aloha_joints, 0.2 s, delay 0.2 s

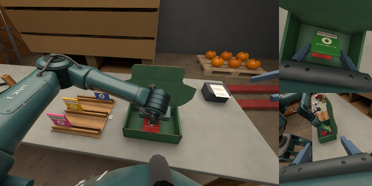R joints 84 79 -74 85 -30 87 -75, 433 -333 280, 4 89 -45, 100 -7 -4, 88. L joints 90 15 -101 115 -120 86 -77, 414 -4 86, 44 1 -90, 0 -100 -1, 84. Torso joints 338. Base. Head 9 41. Camera 112 13 488, 74 11 -66, 15 -99 0
[1.575, 0.259, -1.757, 2.000, -2.093, 1.500, -1.341, 0.77, 1.467, 1.380, -1.299, 1.491, -0.523, 1.514, -1.305, 0.80, 0.338, 0.000, 0.000, 0.000, 0.151, 0.720]

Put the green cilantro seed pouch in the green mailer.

[1.476, 0.263, -1.744, 1.891, -1.904, 1.441, -1.472, 0.74, 1.467, 1.380, -1.299, 1.490, -0.523, 1.514, -1.305, 0.80, 0.338, 0.000, 0.000, 0.000, 0.150, 0.718]
